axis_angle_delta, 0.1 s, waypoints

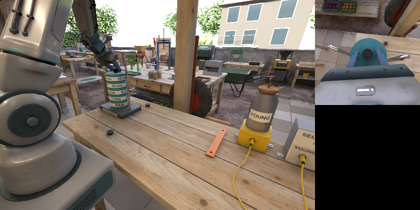R 585 257 262, 64 5 -76, 7 -100 -1, 50. Base. Camera -32 -388 408, 79 46 -40, 50 -86 -1

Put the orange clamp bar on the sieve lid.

position: -0.5 -0.1 0.6; rotation: 0.15 -0.15 -0.98 0.7
base: 0.0 0.0 0.0
